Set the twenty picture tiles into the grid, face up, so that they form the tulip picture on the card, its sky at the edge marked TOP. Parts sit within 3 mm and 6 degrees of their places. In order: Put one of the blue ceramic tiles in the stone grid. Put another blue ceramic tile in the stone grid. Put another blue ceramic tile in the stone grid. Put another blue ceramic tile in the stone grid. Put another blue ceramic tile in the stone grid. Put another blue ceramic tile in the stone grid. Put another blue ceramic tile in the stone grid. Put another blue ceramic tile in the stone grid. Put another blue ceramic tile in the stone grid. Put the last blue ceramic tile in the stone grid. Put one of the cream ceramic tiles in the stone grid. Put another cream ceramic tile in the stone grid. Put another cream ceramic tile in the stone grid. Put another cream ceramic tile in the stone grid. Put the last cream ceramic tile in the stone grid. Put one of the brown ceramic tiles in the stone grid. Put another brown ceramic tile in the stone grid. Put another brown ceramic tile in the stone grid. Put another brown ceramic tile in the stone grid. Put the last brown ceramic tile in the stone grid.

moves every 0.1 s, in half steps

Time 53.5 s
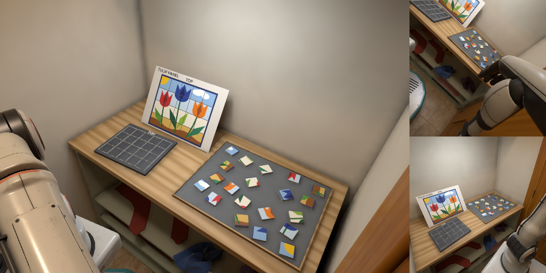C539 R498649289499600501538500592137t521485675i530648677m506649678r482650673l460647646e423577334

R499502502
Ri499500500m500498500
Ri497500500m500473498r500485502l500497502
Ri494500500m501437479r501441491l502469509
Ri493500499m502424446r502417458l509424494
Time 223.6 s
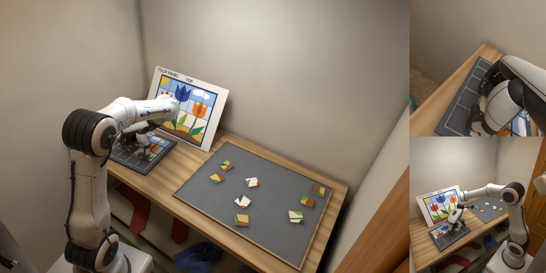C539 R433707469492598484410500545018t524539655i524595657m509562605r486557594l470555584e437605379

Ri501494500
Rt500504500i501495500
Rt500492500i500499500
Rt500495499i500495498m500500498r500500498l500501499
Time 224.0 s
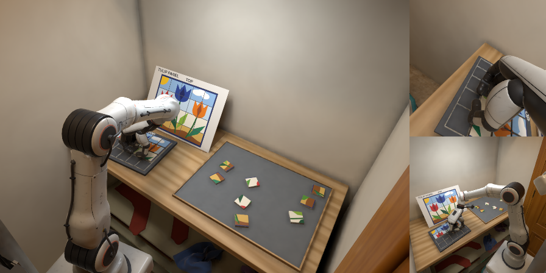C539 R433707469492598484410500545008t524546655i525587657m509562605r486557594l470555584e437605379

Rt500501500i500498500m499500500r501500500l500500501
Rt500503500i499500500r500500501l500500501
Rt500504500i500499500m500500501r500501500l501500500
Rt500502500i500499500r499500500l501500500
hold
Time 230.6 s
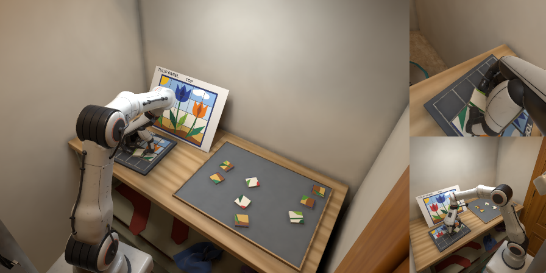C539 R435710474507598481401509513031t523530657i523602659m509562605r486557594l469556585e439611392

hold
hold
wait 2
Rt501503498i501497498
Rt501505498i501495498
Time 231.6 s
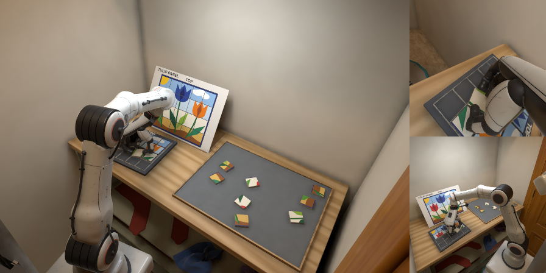C539 R435710474508598481401510514024t523534655i524596657m509562605r486557594l469556585e438610392

Rt500500501i501498499m500500499r500500498l501500499
Rt500504500i500497498m500499495r500500496l501501496
Rt501507498i501493499r500500496
R500500497t501507497m500500495r500500496l501501496
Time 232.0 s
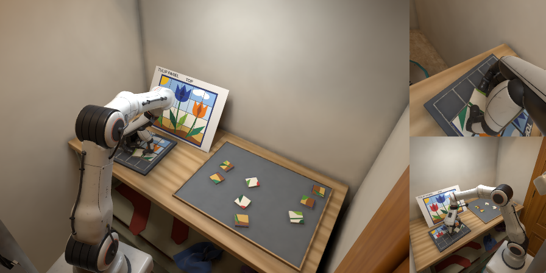C539 R435710474508598481401510514024t523534656i524596656m509561601r486557590l470556581e438610392

R500498497m500500495r500500496l501501497
R501496498500500503500i501493498r500501496l501501497
R503490500501502506500i501492497m500500496r500501496l500501497
R506488502502514510500m500500496r500501496l500501497
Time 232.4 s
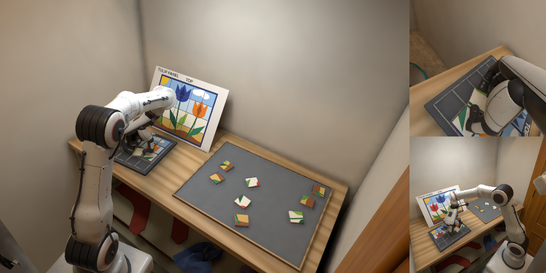C539 R435708474505598482401508515024t524534655i524596657m509561595r486558585l470558577e439610392

R506488505507526511500
R506494505508534509500m500501496r500501496l500501497
R505500504508536506500
R503504503506532502500
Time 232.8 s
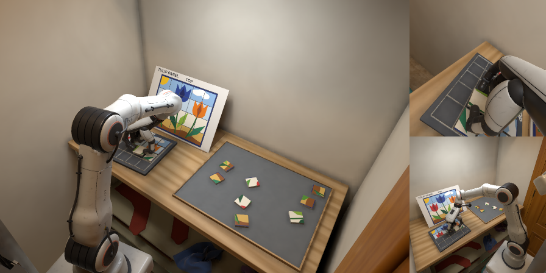C539 R436707475495599486408501540024t524533655i524595657m509562591r486559581l469559573e439608386

R500504500506526499500m500502498r499502498l500500499
R501502498
R501500498503504500500
hold
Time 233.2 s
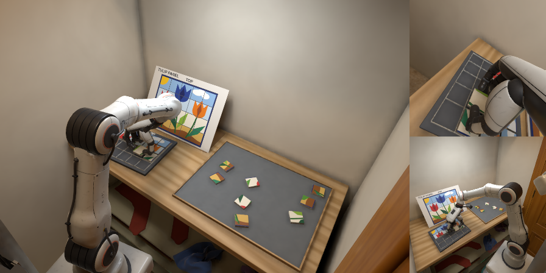C539 R436707476494599489412500548025t524533655i524595657m509564589r485560580l469559573e438606381

hold
R500506500496498502500
R500512503492498504500
R502514504493498505500
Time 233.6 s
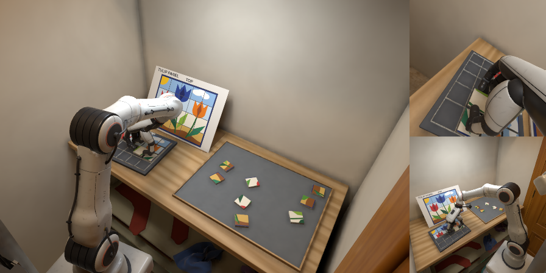C539 R436709476492599485412500547025t524533655i524595657m509564589r485560580l469559573e439607384

R502512501495500503500
R500510500
R498508499
hold
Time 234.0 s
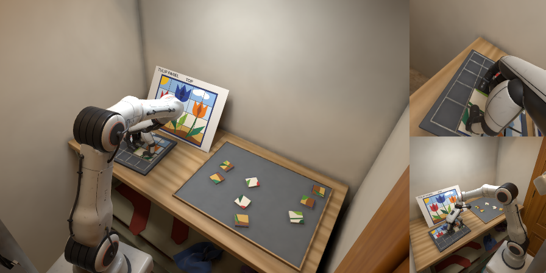C539 R436711476491598483412500547025t524533655i524595657m509564589r485560580l469559573e440608386

hold
hold
R502500501t499506498r500501499
hold
hold
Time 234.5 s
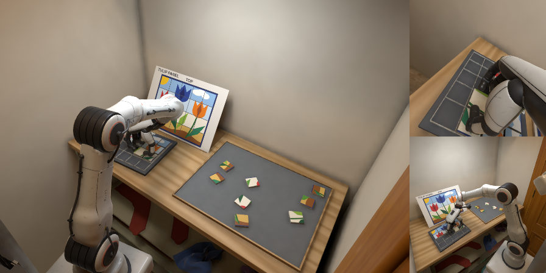C539 R436710476491598483412500547026t523533655i524595657m509564589r486561579l469559573e440608386

R501502498
hold
hold
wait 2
R502502501
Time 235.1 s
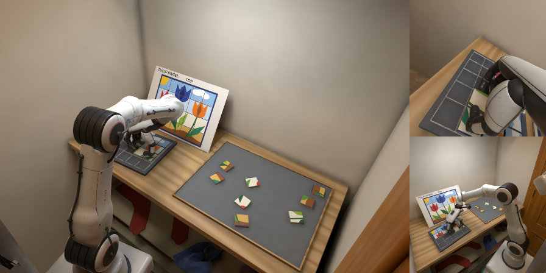C539 R436711476491598483412500547026t523533655i524595657m509564589r486561579l469559572e440608386

Ri502492496
hold
hold
Rt500504499i500496498
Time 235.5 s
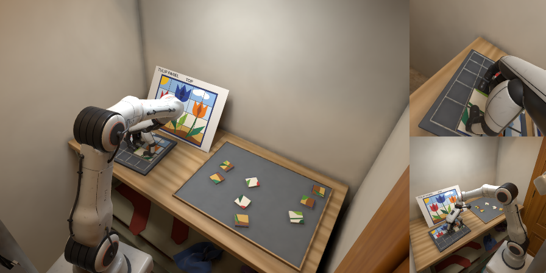C539 R436711476491598483412500547026t523533655i525595656m509564589r486561579l469559572e440608386

Rt500501500i499500500
Rt500499500i500501501
Rt500498500i500502501
Rt500497500i500503500
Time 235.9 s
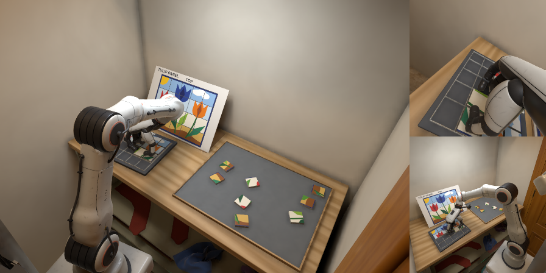C539 R436711476491598483412500547027t523532655i524596657m509564589r486561579l469559572e440608386

Rt499497500
hold
Rt499498500
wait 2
R501492498t498497504i499504502m500499505r500498503l501498503
R503484497t497498504m500498510r500498505l501497504
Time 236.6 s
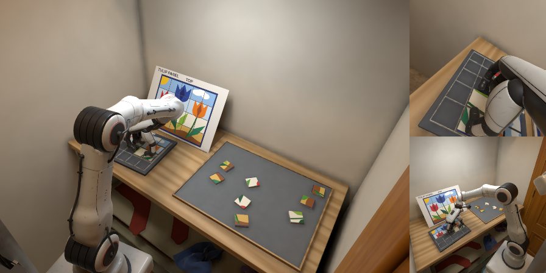C539 R436710476491598483412500547032t522528656i524599657m509564590r486560580l469559573e440608386

R508476494500506500500t500501502m500497511r500496507l501498508
R519474490500514500500t502503499m500500508r500499508l500500505
R534480481500526500500m500500506r500499506l501500503
R546492476500536500500r500501505l501500502
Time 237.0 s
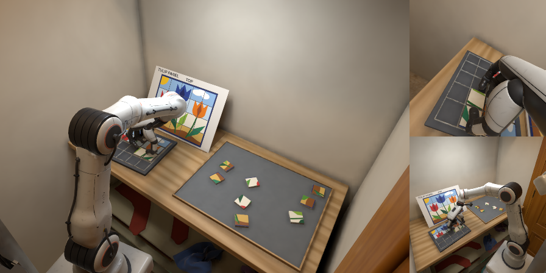C539 R441705474490598485418500557031t523530657i523602658m509562602r486557589l469557580e439606381

R557500469502544501500m500500503r500500503l500500502
R566502464500550500500r500500503l500500502
R570500462501554498500t500501500l500500502
R570500462501554498500
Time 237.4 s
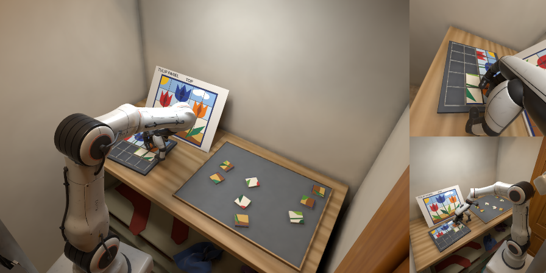C539 R454704467484598490444499583031t523530657i523602658m509562605r486557593l469556583e437603368

R570502462500554497500l501499501
R570502462500556497500l501499501
R567502462501554496500
R567502462499552494500
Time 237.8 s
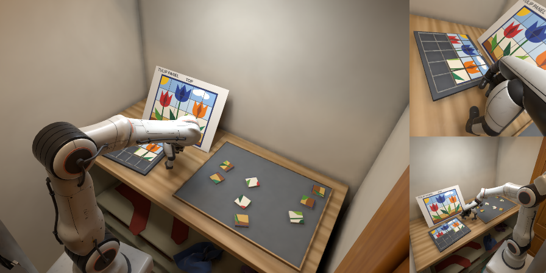C539 R469704460481598498483499599030t523531657i523602658m509562605r486557594l470555584e431601357

R569502464498554496500
R569500464500554497500
R569500464498554496500
R569502464498554496500
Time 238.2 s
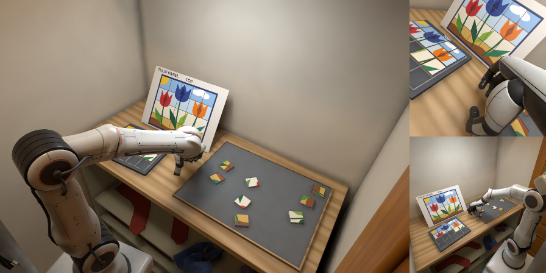C539 R485704452482598505525500597030t523531657i523602658m509562605r486557594l470555584e424601350

R566502464498554496500
R567500462498554496500
R568500465498552496500
R566502467498552496500
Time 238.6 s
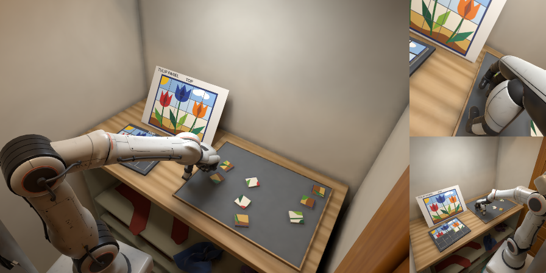C539 R500704444486598511562500578030t523531657i523602658m509562605r486557594l470555584e420602347

R562502469498550496500
R560502469495548496500
R558502470495546496500
R557502472497544497500
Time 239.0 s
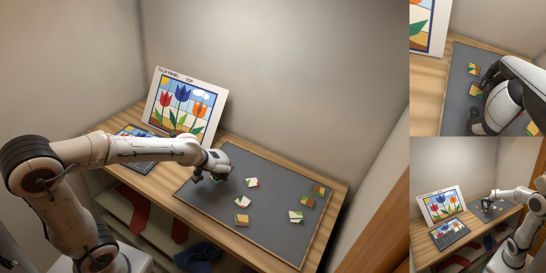C539 R514704438491599514587501550030t523531657i523602658m509562605r486557594l470555584e420602347

R558502470497544497500
R561500470495548496500
R564500470495550496500
R565502468497552497500
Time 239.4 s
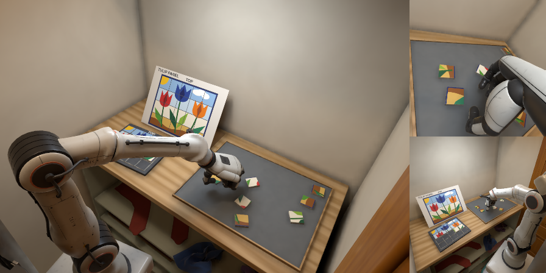C539 R527704431496599516599501516030t523531657i523602658m509562605r486557594l470555584e424601351

R568502465497554497500
R569500466495554496500
R571500468494556498500
R571502468496556499500
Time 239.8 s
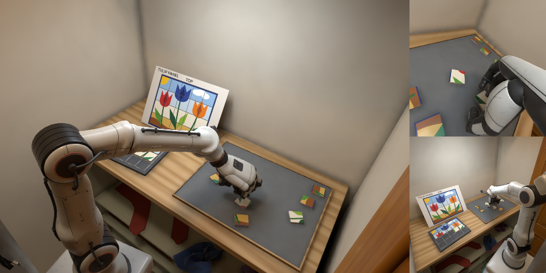C539 R542704424502599515597501475030t523531657i523602658m509562605r486557594l470555584e433601358

R568504468497554497500
R569502466497554497500
R569502466496554499500
R569502466497556500500
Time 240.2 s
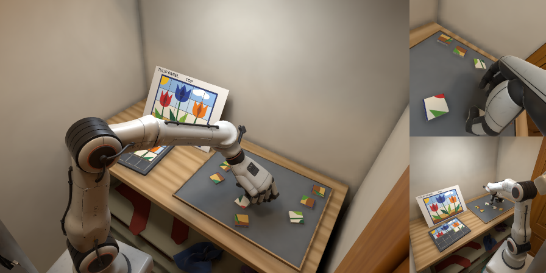C539 R558704416508599512579501438030t523531657i523602658m509562605r486557594l470555584e446604367

R571504468497556500500
R571502468497556500500
R569504466497554500500
R569504466497554500500
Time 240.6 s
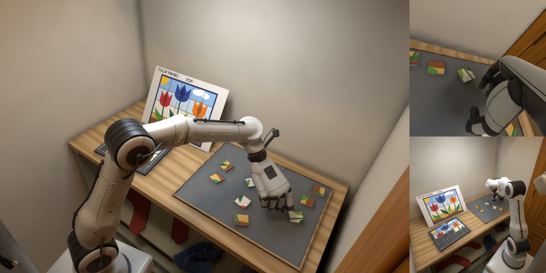C539 R571704409511599508551501414030t523531657i523602658m509562605r486557594l470555584e463611377

R571504468497554500500
R564504470497550500500
R559506473499546502500
R548512477500538500500
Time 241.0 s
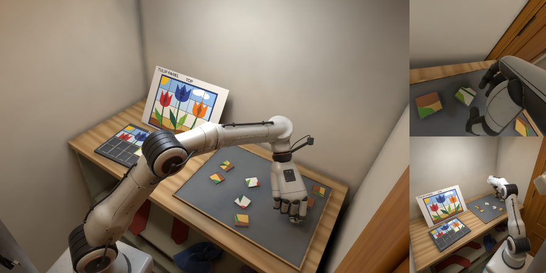C539 R586704402512599502513500401030t523531657i523602658m509562605r486557594l470555584e482626384

R534518484498528499500
R522518489498516499500
R511514496500508500500
R504508498
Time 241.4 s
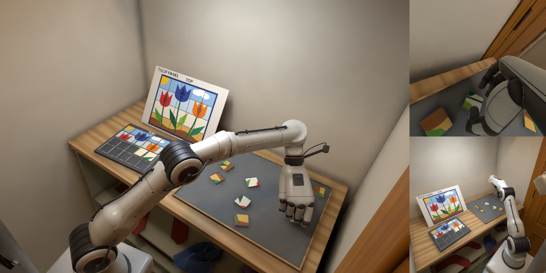C539 R593708398512599499493500400030t523531657i523602658m509562605r486557594l470555584e490635386

hold
hold
hold
hold
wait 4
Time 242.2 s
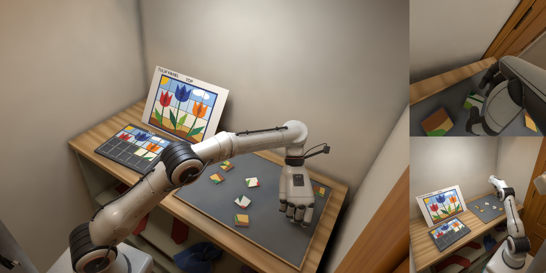C539 R593708398512599499493500400030t523531657i523602658m509562605r486557594l470555584e491635386

R503512500500502500500
R508522499
R507526498500502500500
R504520498
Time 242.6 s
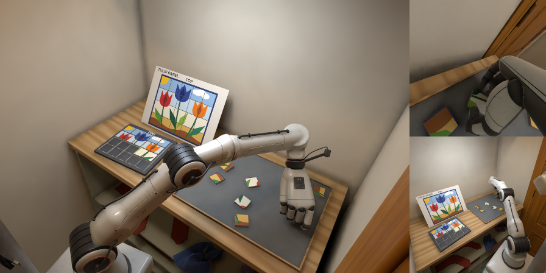C539 R594711398512599499492500400030t523531657i523602658m509562605r486557594l470555584e492638386

R500516500
R498510499
R498504499
hold
hold
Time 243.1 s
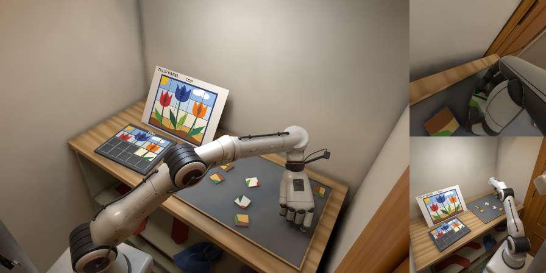C539 R595714398512599499492500400030t523531657i523602658m509562605r486557594l470555584e493638386

hold
Rt501505498i501496498
hold
Rt501504498
Ri500495500
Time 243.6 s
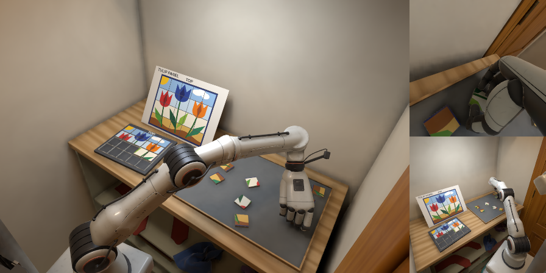C539 R595714398512599499492500400024t524535655i524598657m509562605r486557594l470555584e493638386

Ri500495500
Ri500499499
Rt500505498i500498498m500500498r500500499l500500499
Rt501507498i501496498m500499495r500500496l501500496
R497496500t501507498i501495498l501501496
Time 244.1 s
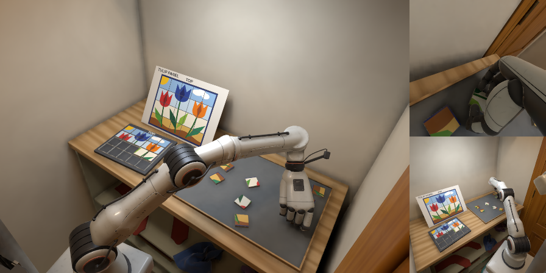C539 R595714398512599499492500400023t524535655i524597656m509561602r486557591l470556582e493638386

R498488499t500507498i501494498m500500495r500500496l501501496
R493478502500496500500t500507498m500500495r500500496l501501496
R485472506500490500500r500500496
R470468514500480500500m500500496r500501496l500501497
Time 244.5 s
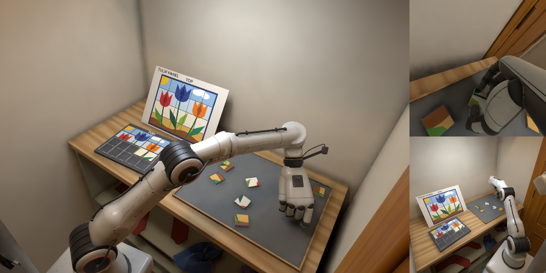C539 R593709399512599500498500400023t524535655i524598656m509561596r486557586l470557577e490635386

R457472521500470500500m500500496r500501496l500501497
R443476528498460499500
R432488532500452500500m500501496r499501496l500501497
R424494536500446500500
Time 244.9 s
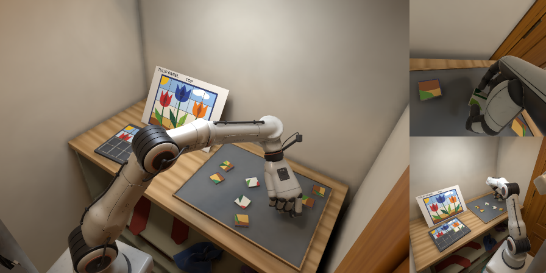C539 R579705406511599504531500405024t524535655i524598656m509562591r486558581l469558573e474619382

R422498534500446500500
R424498536500448500500m500502498r500502499l500501499
R424500536500446500500
R424500536500446500500
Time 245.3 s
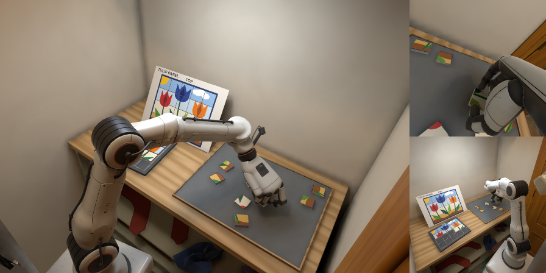C539 R563705414510599507567499426025t524535655i524597656m509564589r486560580l469560572e455607373

R425500534502448501500r499502499
R427500535502448501500
R427500535502446501500
R427500535502446501500
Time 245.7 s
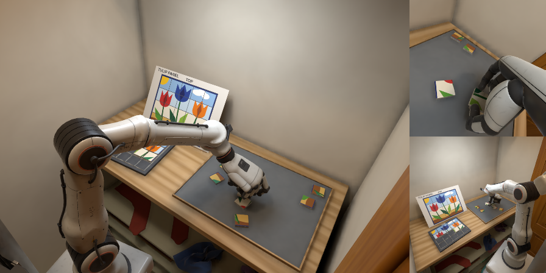C539 R546705422506599511591499459025t524535655i524597656m509564589r485561579l469560572e439602363

R425498537502446501500
R427500535502446501500
R427500535502444501500
R428500537500446503500
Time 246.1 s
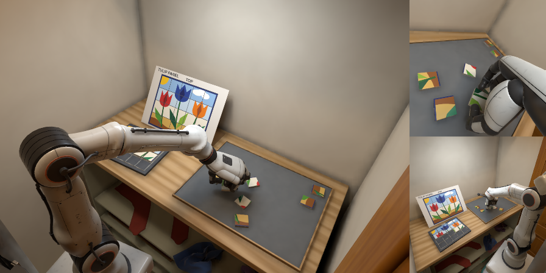C539 R529705430501599511600499500025t524535655i524597656m509564589r485561579l469560572e427601353

R428500537500448503500
R427500538502446501500
R428500537503446503500
R429500535502446504500
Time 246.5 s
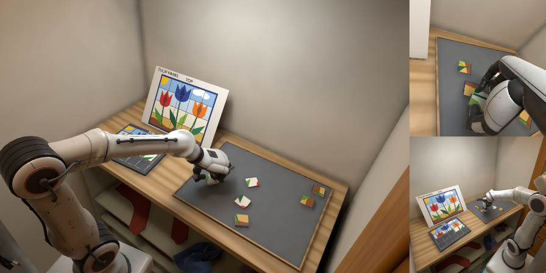C539 R512705438496599510592499540025t524535655i524597656m509564589r485561579l469560572e420602346

R431500536502448504500
R434500536503450503500
R434500536503450503500
R434500536502450504500
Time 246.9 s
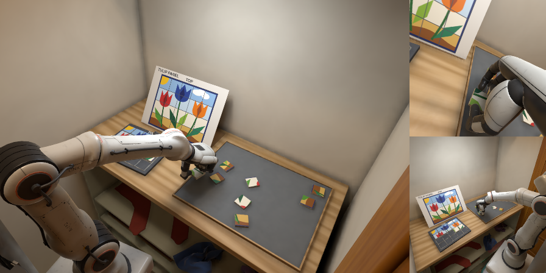C539 R497705446493599508570499572025t524535655i524597656m509564589r485561579l469560572e418603343

R430500538502448504500
R427500541502446504500
R426500540502444504500
R426498540502446504500
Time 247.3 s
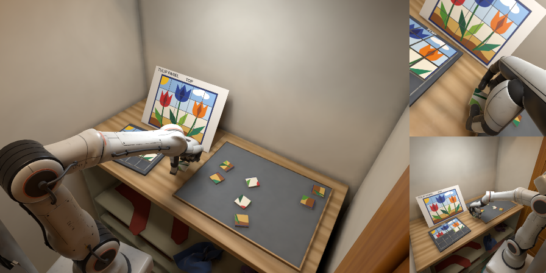C539 R481705453491600503535500594025t524535655i524597656m509564589r485561579l469560572e419602344

R424498541502446504500
R423500543501444506500
R424500541501444506500
R427500541502446504500
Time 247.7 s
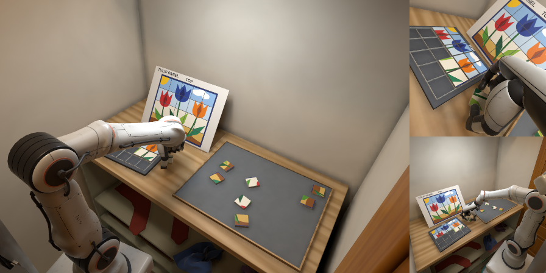C539 R464704462490599498494501600025t524535655i524597656m509564589r485561579l469560572e425601349

R427500541502446504500
R424500541501444506500
R423500540501444506500
R423500540501446506500
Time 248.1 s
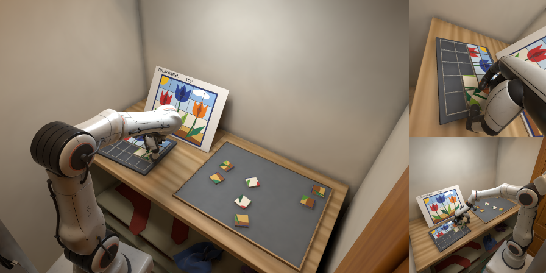C539 R448705470491599494453501589025t524535655i524597656m509564589r485561579l469560572e431601359

R424500541502446504500
R424500541502446504500
R430500538499450504500
R436502533499454504500
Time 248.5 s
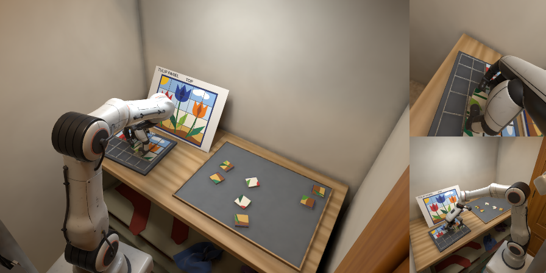C539 R432705478494599490423502564025t524535655i524598656m509564589r485561579l469560572e435603373

R449508528499464504500
R462514521500474503500
R479514513500484503500
R489512507500492503500
